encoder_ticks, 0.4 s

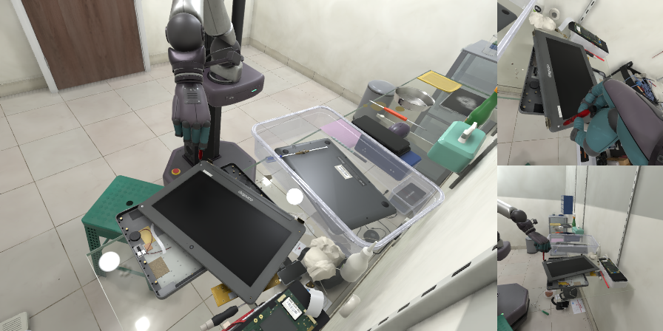R joints 79 27 41 87 -9 34 -15, 477 -397 90, 4 -3 -100, 89 -46 5, 1, tips 18 34 107, 19 55 108, 7 45 63, -11 44 56, -22 42 51. Torso joints 522. Camera 878 -664 503, -48 53 -70, 65 75 12
2950,2354,2515,3037,1950,2434,1879,1,18,34,107,19,55,108,7,45,63,-11,44,56,-22,42,51,522

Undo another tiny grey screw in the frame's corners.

3045,2449,2650,2970,1996,2536,1618,0,18,40,104,20,49,104,7,45,63,-11,44,56,-22,42,51,522
